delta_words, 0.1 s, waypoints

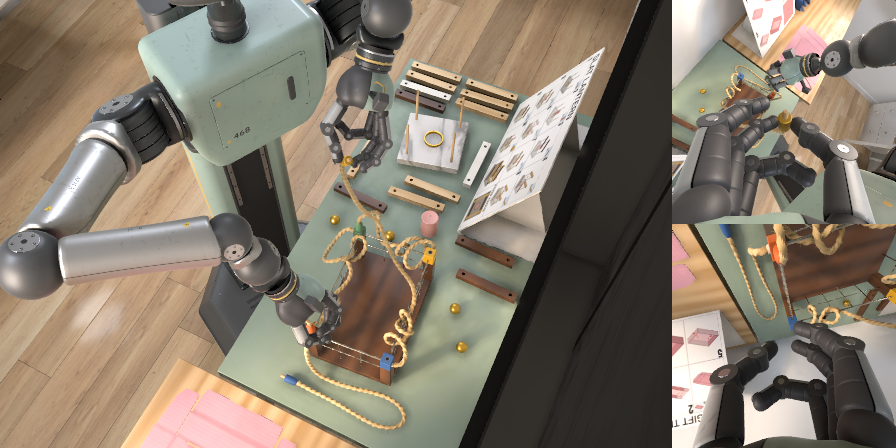R -84 1211 524, 44 89 -12, 51 -13 85, 15, tips 0 -16 145, 23 19 147, 0 16 147, -23 -21 97. L -36 940 709, -29 78 -56, -94 -33 2, 11, tips 0 16 145, 23 -25 146, 0 -13 148, -23 22 97. Base. Camera 1442, -5 85 52, 100 6 0

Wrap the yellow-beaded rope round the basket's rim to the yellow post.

R right 1 away 1 tipaway 0 close 1t500500500i500501500m500500499r500500501 L left 6 down 27 near 2 tipaway 9 ccw 5 tipleft 3 close 11t500494498i500501500m500508497r500500501 B500500500
